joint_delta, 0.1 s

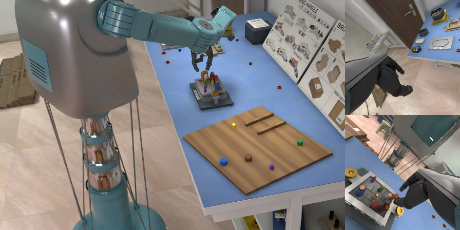R joints 66 13 -66 50 92 -102 -115, 459 -116 106, 0 0 -100, -87 49 0, 14, tips 15 26 125, 15 66 126, 6 43 69. L joints 71 101 -76 123 56 -62 64, 379 499 247, 0 0 -100, -87 -50 0, 26, tips 15 -18 124, 15 -75 125, 7 -43 74. Torso joints 424. Base. Camera -668 -1409 949, 51 69 -52, 77 -63 -8

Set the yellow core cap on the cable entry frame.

R469587528616517507574499t500501500i500502500m500500502 L500500500502499499501500 B500500500
